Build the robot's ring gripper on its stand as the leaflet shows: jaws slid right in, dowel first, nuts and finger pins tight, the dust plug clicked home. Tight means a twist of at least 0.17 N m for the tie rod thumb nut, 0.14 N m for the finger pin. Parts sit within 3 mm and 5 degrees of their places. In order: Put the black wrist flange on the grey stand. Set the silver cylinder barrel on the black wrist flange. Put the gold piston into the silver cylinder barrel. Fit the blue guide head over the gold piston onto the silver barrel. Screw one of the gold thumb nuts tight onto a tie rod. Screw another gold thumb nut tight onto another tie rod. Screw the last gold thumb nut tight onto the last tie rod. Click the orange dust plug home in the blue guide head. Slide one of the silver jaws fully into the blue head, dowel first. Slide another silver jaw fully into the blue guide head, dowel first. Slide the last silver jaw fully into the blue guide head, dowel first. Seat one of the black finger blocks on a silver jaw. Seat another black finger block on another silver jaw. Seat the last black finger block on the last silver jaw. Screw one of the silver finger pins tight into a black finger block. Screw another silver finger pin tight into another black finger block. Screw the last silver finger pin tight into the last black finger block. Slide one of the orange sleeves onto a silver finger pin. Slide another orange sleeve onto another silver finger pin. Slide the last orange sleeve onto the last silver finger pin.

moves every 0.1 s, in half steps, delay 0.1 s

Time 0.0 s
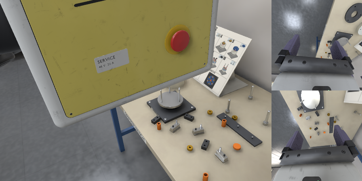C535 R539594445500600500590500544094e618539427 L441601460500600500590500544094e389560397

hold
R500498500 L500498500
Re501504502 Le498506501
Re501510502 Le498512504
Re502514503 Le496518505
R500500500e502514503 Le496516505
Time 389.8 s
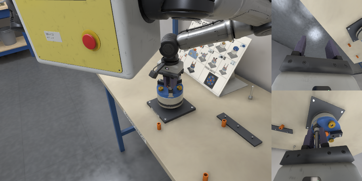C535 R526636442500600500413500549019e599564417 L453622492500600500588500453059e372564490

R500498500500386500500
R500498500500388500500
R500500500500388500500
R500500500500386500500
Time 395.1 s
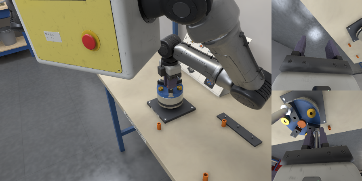C535 R526637442500600501545500411019e580604383 L453622492500600500588500453059e372564490

R500500500497386499500
R498500501498386501500
R500500500500386500500
R502498499500386500500
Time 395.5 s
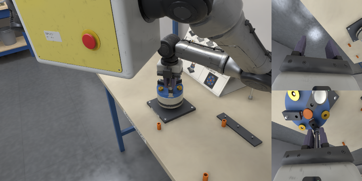C535 R526637442501600500596500472019e589595390 L453622492500600500588500453059e372564490

R500500500498388501500e528456537
R500500500498388501500
R500500500500386500500
R500500500500386500500
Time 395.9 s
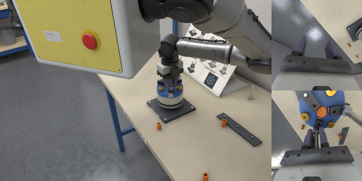C535 R526637442500600500586500551019e594587398 L453622492500600500588500453059e372564490

R500500500500386500500
R500498500500388500500e515454537
R500498500500386500500
R501500502500386500500
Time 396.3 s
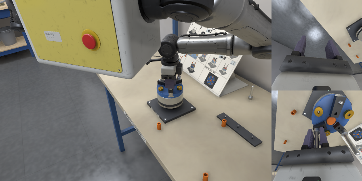C535 R526637442500600501522499598019e598578405 L453622492500600500588500453059e372564490

R500500500498386501500
R498500501500388500500
R498498501500388500500
R500500500500386500500
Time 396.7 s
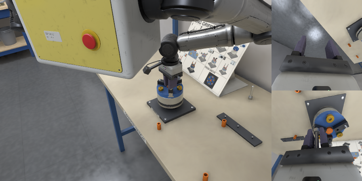C535 R526637442500600501444499583019e599569412 L453622492500600500588500453059e372564490

R500500500500386500500
R500500500500386500500
R500498500500386500500e491448543
R500498500499386498500
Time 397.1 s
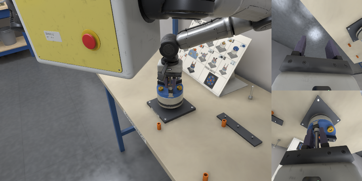C535 R526637442500600500401500515019e599560420 L453622492500600500588500453059e372564490

R500500500499388498500
R500500500500388500500
R500500500500386500500
R500498500500386500500
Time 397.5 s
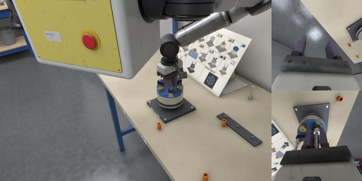C535 R526637442500600500421500438019e595550429 L453622492500600500588500453059e372564490

R500498500498394501481
R502500499498432501500
hold
R500500500
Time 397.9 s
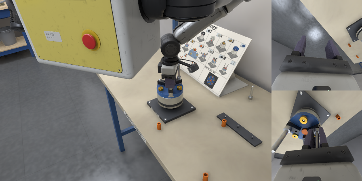C535 R526637442500600500471500404012e590540436 L453622492500600500588500453059e372564490

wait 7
R499498503
hold
hold
R499498503502544499500
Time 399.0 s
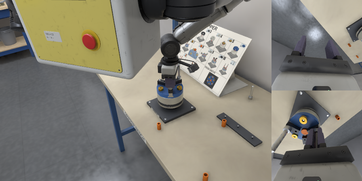C535 R526637442500600499471499404009e590540437 L453622492500600500588500453059e372564490

R499498503502586499500
R501498502502608499500
R501498502503610501500
R501498502503612501500
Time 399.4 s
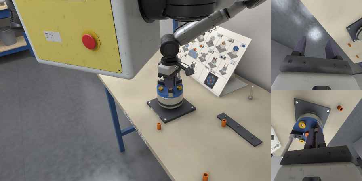C535 R526637442500600499429500429009e593546432 L453622491500600500588500453059e372564490

R499498503502612499500
R500498504500610500500
R500498504501610502500
R502498504503610501500
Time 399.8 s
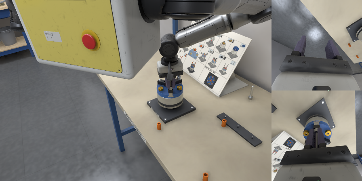C535 R526637442500600499400500501009e597556423 L453622491500600500588500453059e372564490

R502498504502610499500
R502498504502610499500
R502498504502612499500
R502498504502612499500
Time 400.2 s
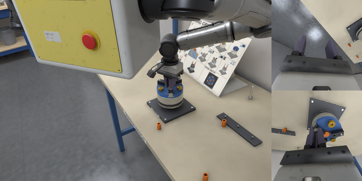C535 R526637442499600500431500572009e599566415 L453622492500600500588500453059e372564490

R502498504502610499500
R502498504502610499500
R501498502500610500500
R501498502500610500500
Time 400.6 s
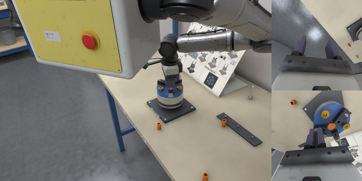C535 R526637442500600500504500600009e598575407 L453622492500600500588500453059e372564490

R503498501502610499500e489536470
R503498501502612499500
R503498501500612500500
R501498502500610500500
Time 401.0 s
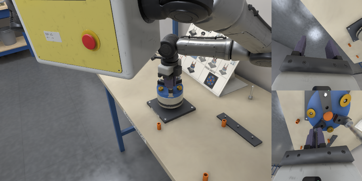C535 R526637442500600500574500567009e596584400 L452622492500600500588500453059e372564490

R500498500502610499500
R500498500502610499500e477536469
R503498501502610499500
R503498501500612500500
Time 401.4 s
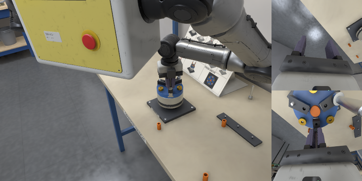C535 R526637442500600500600500495009e591592393 L453622492500600500588500453059e372564490

R503498501500612500500
R500498500500612500500
R500498500500604500510e465534471
R500498500500568500500
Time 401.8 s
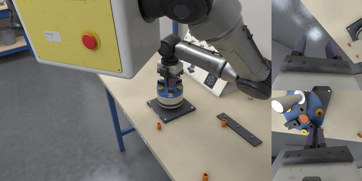C535 R526637442500600500566500425009e584600386 L453622492500600500588500453059e372564490

R500498500500528500500
hold
hold
hold
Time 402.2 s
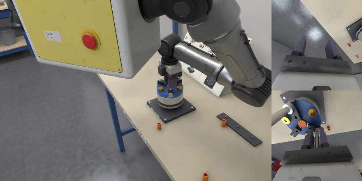C535 R526636442500600500540500408019e581603384 L453622492500600500588500453059e372564490

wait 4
R500502500
hold
hold
hold
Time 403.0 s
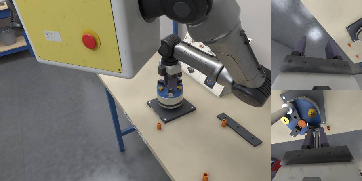C535 R526637442500600500540500408019e581603384 L453622492500600500588500453059e372564490

R500500500500456500500
R500500500500412500500
R503498501500390500500
R500498500500390500500e539458536
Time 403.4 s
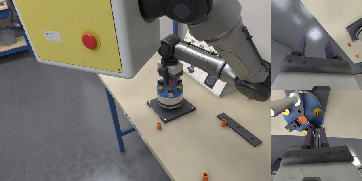C535 R526637442501600500573500431019e584600386 L453622492500600500588500453059e372564490

R500500500500392500500
R500500500500392500500
R500500500500390500500
R500500500500398500480
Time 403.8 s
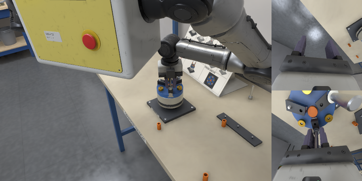C535 R526637442501600501600499503019e591592393 L453622492500600500588500453059e372564490

R500500500498436501500
R500500500498476501500
hold
hold
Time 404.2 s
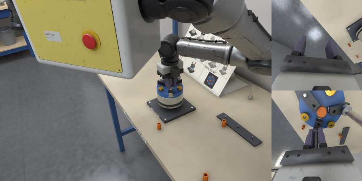C535 R526637442500600500591500541010e594587397 L453622492500600500588500453059e372564490

hold
hold
hold
R502500499502526499500e498504496
R502500499502552499500
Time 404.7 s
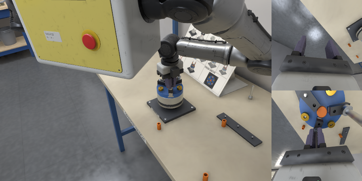C535 R526637442500600500592500540009e594587397 L453622492500600500588500453059e372564490

R503500501500564500500
R501500502500564500500
R502500504502564499500
R501500502501562497500
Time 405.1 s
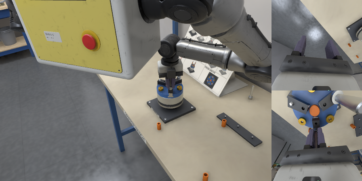C535 R526637442500600500600500496009e592591394 L453622492500600500588500453059e372564490

R503500501500540500500
R503500501500516500500
hold
hold
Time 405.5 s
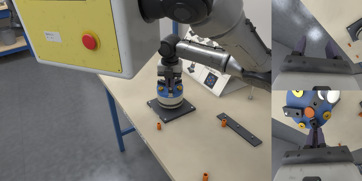C535 R526637442500600500596500473009e590594391 L453622492500600500588500453059e372564490

R503506501
R502512499
R503518496499500498500
R503524496
R504528494
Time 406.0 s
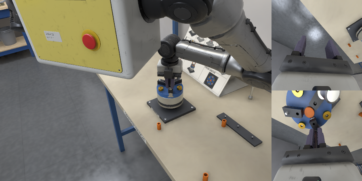C535 R526637442500600501596500472009e590594391 L453622492500600500588500453059e372564490

R504532494497502499500
R503530492497514499500
R503530492497530499500
R504530494497538499500e487516484
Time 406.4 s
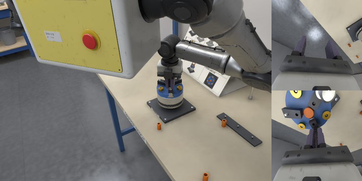C535 R526637442500600501594500467009e589595390 L453622492500600500588500453059e372564490

R504530494497540499500e487516484
R504530494497540499500e486516482
R504530494497542499500
R504530494497542499500
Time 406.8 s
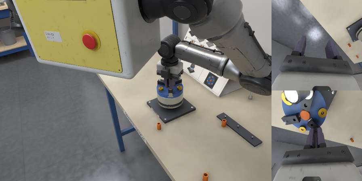C535 R525637442500600500582500443009e587597388 L453622492500600500588500453059e372564490

R504530494496542497500
R504530494496542497500
R505530493497542499500
R505530493497540499500
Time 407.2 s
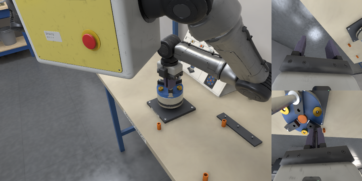C535 R525637442500600500562500422010e584600386 L453622492500600500588500453059e372564490

R505530493496538497500
R505530493496526497500
hold
hold
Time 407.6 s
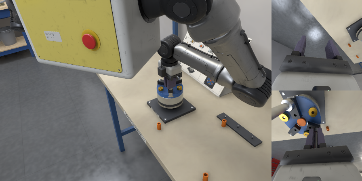C535 R525637442500600500545500411009e582603383 L453622492500600500588500453059e372564490

hold
R505516497499502498500
R504504500499502498510
R505498502
R505496502
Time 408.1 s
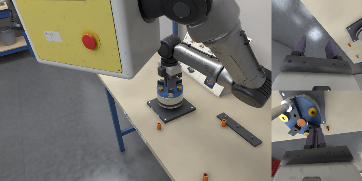C535 R525637442500600500545500410009e581603383 L452622492500600500588500453059e372564490

hold
hold
hold
hold
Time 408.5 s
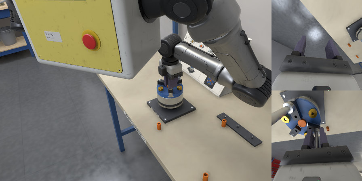C535 R526636442500600500544500410019e581603384 L453622492500600500588500453059e372564490

hold
hold
R500482500e507494510
R500460500e512488519
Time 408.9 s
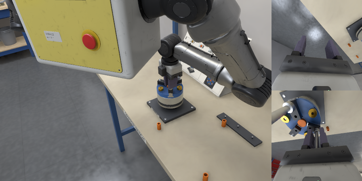C535 R526636442500600500544500410019e581603384 L453622492500600500588500453059e372564490

R503434501e528468537
R505422502e545444553
R521428505500498500500e560428550
R539444507500494500510e564426532
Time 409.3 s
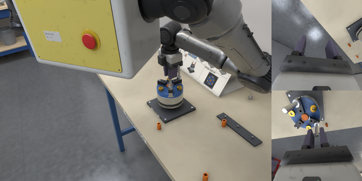C535 R527622442500600500544500410019e587597391 L453622492500600500588500453059e372564490

R558474508498484501500e561436500
R574498509498472501500e554446474
R588518513500466500500e551452456
R598528515500468500500
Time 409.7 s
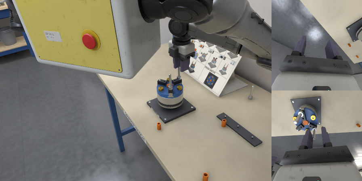C535 R540618444500600500557500418029e599583392 L453622492500600500588500453059e372564490

R602534515500468500500
R602534515500468500500
R602534515500468500500
R602532515500468500500
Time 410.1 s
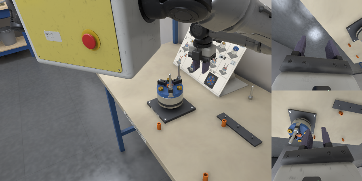C535 R561625448500600500574500433029e608575382 L453622492500600500588500453059e372564490

R602532515502468499500
R602534515502468499500
R602534515500468500500
R600534516500468500500
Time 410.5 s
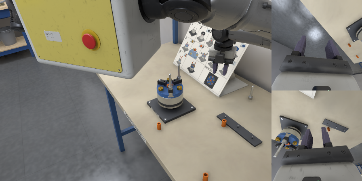C535 R582632451500600500587500452029e612569377 L453622492500600500588500453059e372564490

R603532517502468499500
R602532515502468499500
R598532515500470500500e503492514
R592532513499470498500
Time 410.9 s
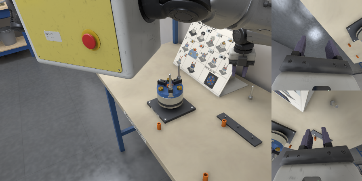C535 R603639454500600500596500473029e613567376 L453622492500600500588500453059e372564490

R579526514501472497500
R564526510502476499500
R547532508500484500500
R532540506500492500500
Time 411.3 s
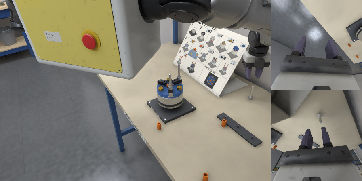C535 R619645456500600501600500491029e612567380 L453622492500600500588500453059e372564490

R517540503
R504534500
R500520500
R500508500
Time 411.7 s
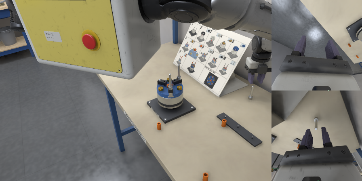C535 R622652457500600500600500493029e610571384 L453622492500600500588500453059e372564490

hold
hold
R496518497
R493536495499498498500
R493548495
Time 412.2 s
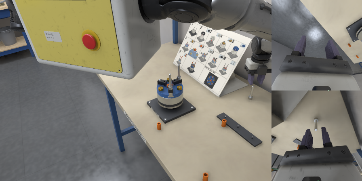C535 R622654457500600501600500493029e609572384 L453622492500600500588500453059e372564490

R499550498
R500552500
R500550500
R500546500
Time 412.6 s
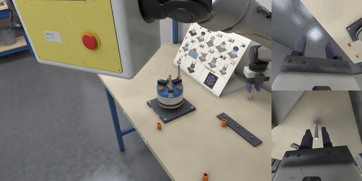C535 R621664456501600500600499494029e605577387 L453622492500600500588500453059e372564490

R500536500
R500520500
hold
hold
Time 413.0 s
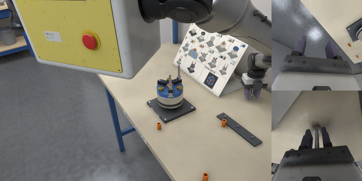C535 R621672456501600500600499494029e602581390 L453622492500600500588500453059e372564490

R502500499500500500470
R500500500
hold
hold
hold
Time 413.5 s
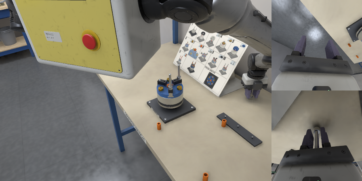C535 R621672456501600500600499494020e602581390 L453622492500600500588500453059e372564490

hold
hold
hold
R500480500
R500458500e524472485
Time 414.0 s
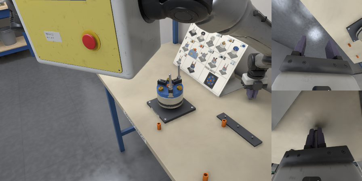C535 R621672456501600500600499494009e602581390 L453622492500600500588500453059e372564490

R498428501
R489412501
R474414502498496501500
R462428501498486501500
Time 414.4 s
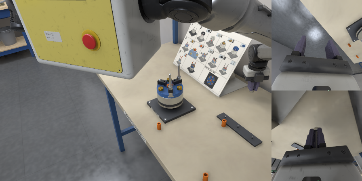C535 R620659456501600500600499494009e608574385 L453622492500600500588500453059e372564490

R446440505500460500500
R433448505501436502500
R414454503499426503500
R403454504498426501500
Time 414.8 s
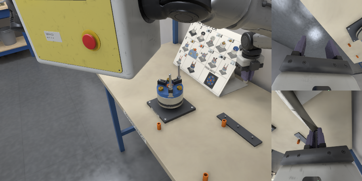C535 R610645457501600501598499520009e612568381 L453622492500600500588500453059e372564490

R397454505500426500500e506482515
R397454505500426500500
R397452505500426500500
R397454505498426501500
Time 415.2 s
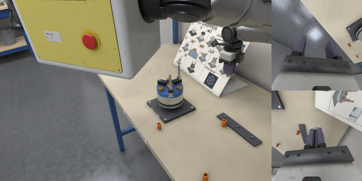C535 R589636458501600501574499567009e613565383 L453622492500600500588500453059e372564490

R395454506498426501500
R398454507501426502500
R398452507501426502500
R397454505498426501500
